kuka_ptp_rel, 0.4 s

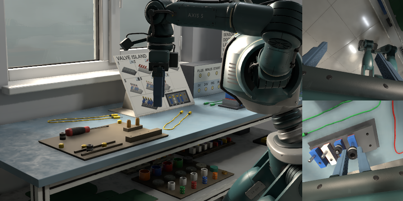R joints 87 117 -82 40 -93 94 -31, -24 -811 134, 0 0 -100, -72 -70 1, 21. L joints -5 115 20 114 119 -92 31, 348 370 259, 0 0 -100, 0 -100 0, 110. Torso joints 307. Base. Camera 287 1441 475, 7 -98 -21, -100 -8 1

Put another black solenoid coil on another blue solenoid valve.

R: PTP_REL {A1 0.76, A2 -0.23, A3 -1.28, A4 -0.34, A5 0.21, A6 -0.69, A7 -0.66}
R: GRIP(0.0)
